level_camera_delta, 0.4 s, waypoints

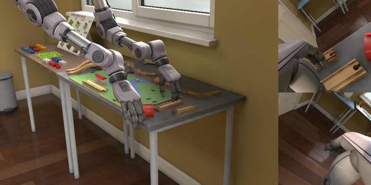R -43 509 1179, 0 100 0, 55 0 -84, 96, tips 15 -12 123, 26 105 124, 5 106 125, -16 106 122, -40 102 103. L 110 543 1487, 0 100 0, -61 0 79, 57, tips 15 -11 125, 24 -83 125, 5 -83 125, -11 -40 66, -27 -38 60. Base. Camera 1332, -1 33 94, 100 4 0

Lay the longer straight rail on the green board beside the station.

R500500500 L500513500500500500501t500499500i500501501m500502500r500500500l500500500 B500500500
